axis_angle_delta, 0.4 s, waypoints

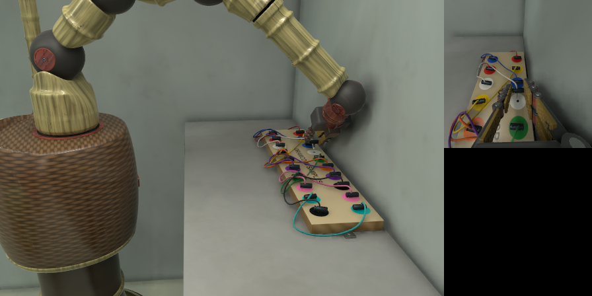R 723 -156 73, 25 73 -64, 96 -29 4, 28. Base. Camera 56 -1056 475, 35 86 -37, 93 -37 0

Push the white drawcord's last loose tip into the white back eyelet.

position: -0.1 -0.5 -0.8; rotation: 0.87 -0.46 -0.16 0.1; gripper: 2.7
base: 0.0 0.0 0.0
